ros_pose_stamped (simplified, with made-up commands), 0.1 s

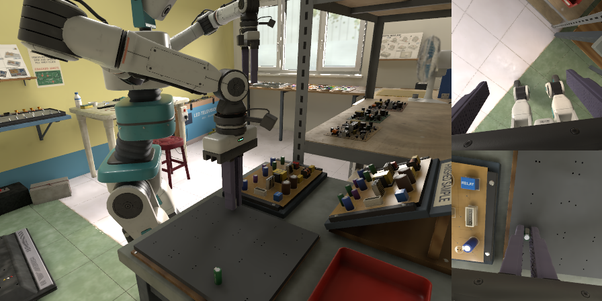R 265 -501 898, 0 0 -100, -75 -66 0, 11. L 439 39 1119, 0 0 -100, 0 -100 0, 128. Base. Camera 170 -1041 1217, 14 93 -34, 99 -16 -4
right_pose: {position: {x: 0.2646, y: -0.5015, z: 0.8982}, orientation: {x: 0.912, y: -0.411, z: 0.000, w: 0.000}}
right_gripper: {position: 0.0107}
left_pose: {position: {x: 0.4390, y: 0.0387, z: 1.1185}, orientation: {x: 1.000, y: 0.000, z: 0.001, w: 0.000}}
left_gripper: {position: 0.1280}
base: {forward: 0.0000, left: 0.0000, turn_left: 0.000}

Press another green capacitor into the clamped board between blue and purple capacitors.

right_pose: {position: {x: 0.2673, y: -0.4963, z: 0.9282}, orientation: {x: 0.922, y: -0.387, z: 0.000, w: 0.000}}
right_gripper: {position: 0.0000}
left_pose: {position: {x: 0.4387, y: 0.0390, z: 1.1186}, orientation: {x: 1.000, y: 0.000, z: 0.001, w: 0.000}}
